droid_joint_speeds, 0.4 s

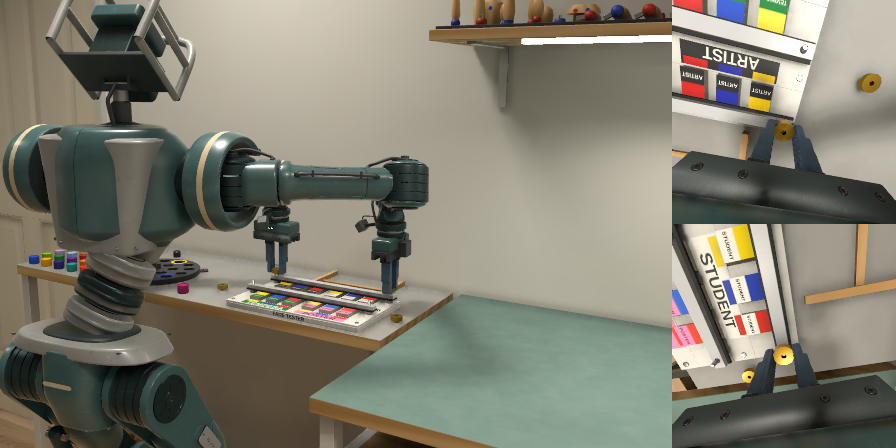R joints 91 69 -104 96 -91 77 122, 448 -397 53, 0 0 -100, 100 -8 0, 24. L joints 83 -5 -94 62 85 -84 -121, 488 -83 54, 0 0 -100, 14 99 0, 24. Torso joints 360. Base. Camera -1063 -906 514, 90 39 -19, 39 -92 1

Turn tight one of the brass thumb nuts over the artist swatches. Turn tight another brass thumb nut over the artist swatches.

[0.01, -0.01, -0.02, -0.01, 0.01, -0.01, 1.69, 1.00, -0.02, -0.01, 0.01, -0.01, -0.02, -0.01, -1.70, 1.00, 0.003, 0.000, 0.000, 0.000]
